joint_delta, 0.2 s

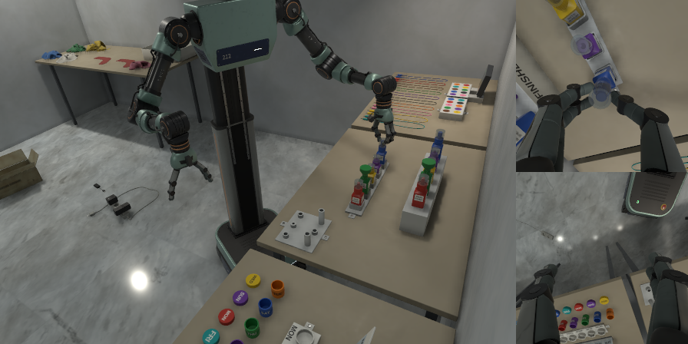R joints 0 37 109 39 -105 -90, 409 -388 222, 0 0 -100, -21 98 0, 126, tips 0 -75 146, 12 74 147, -12 74 147. L joints 4 35 87 35 -86 -3, 459 446 142, 10 0 -99, -99 2 -10, 20, tips 0 19 144, 12 -19 146, -12 -19 146. Torso joints 901. Base. Camera 1404 -583 897, -76 35 -55, 47 88 -9

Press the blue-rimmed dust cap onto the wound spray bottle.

R506493497493494496500i500500500m500500500 L506487473490513486485t500472486i500524490m500523491 B500500500
